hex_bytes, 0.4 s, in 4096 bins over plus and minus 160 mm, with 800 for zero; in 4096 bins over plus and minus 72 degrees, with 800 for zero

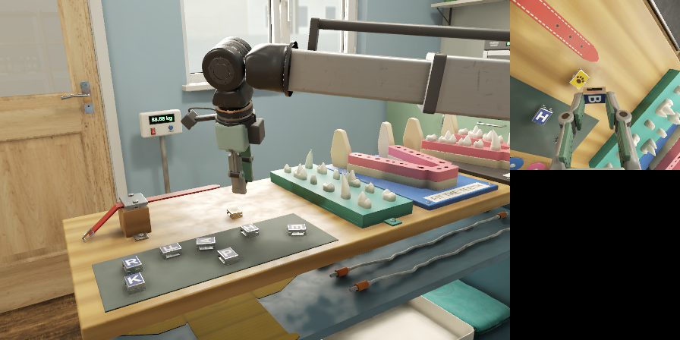R -32 235 725, 4 96 29, 32 -29 90, 29. Base. Camera 306, -1 28 96, 100 4 0

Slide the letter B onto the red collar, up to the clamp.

8CD96687C8B66F944CFF1800800800
